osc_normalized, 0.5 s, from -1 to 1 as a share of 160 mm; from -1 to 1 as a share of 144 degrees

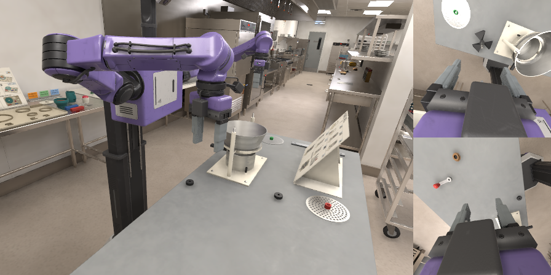R 482 -396 323, 1 0 -100, -94 34 -1, 60. L 464 360 359, 0 0 -100, 0 -100 0, 94. Base. Camera 668 -919 567, -32 87 -38, 93 37 6

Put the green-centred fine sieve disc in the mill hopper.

[0.000, 0.000, 0.000, 0.000, 0.000, 0.000, -0.28, 0.037, 0.054, -0.082, 0.000, 0.000, -0.042, -0.17, 0.000, 0.000, 0.000]
